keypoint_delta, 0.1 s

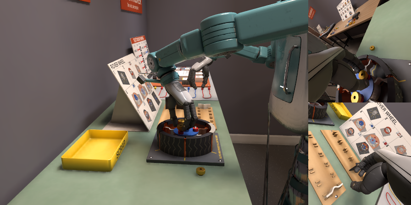R 206 278 1246, 0 100 0, -98 0 -21, 24, tips 15 27 124, 24 66 125, 6 66 125. L 78 306 806, 0 100 0, -69 0 73, 28, tips 15 -25 124, 24 -68 125, 7 -68 125. Base. Camera 387, -1 27 96, 100 2 0

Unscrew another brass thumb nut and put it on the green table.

R500500500505500501496500499t500500500i500500500m500500500 L500500500502500496494500505t500496500i500503500m500504500 B500500500
